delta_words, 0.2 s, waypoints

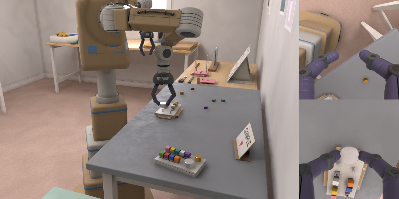R 61 443 1175, 0 100 -1, -98 0 22, 25, tips 0 -21 145, 0 21 146. L -17 316 1753, 0 100 1, 83 0 56, 32, tips 0 24 147, 0 -24 147. Base. Camera 1378, 0 34 94, 100 1 0

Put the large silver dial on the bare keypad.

R right 2 down 1 away 51 tipaway 1 close 15t500528486i500460477 L right 0 tipaway 0 open 1i500500500 B500500500
